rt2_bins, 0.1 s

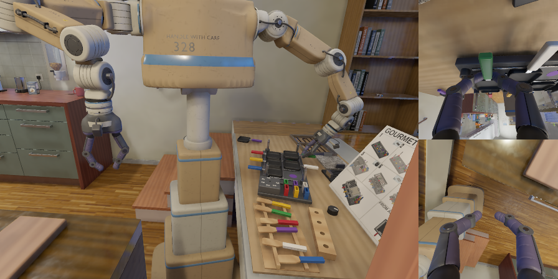R 329 -294 228, 0 0 -100, 7 -100 0, 23, tips 0 -20 146, 0 20 146. L 23 527 71, -24 -49 -84, 89 -45 0, 11, tips 0 13 145, 0 -15 146. Base. Camera 912 -134 515, -92 19 -35, 19 98 3

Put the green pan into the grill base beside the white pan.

0 128 128 128 128 128 128 208 128 128 128 128 128 128 128 128 124 128 129 128 255 128 130 129 128 125 130 128 128 128
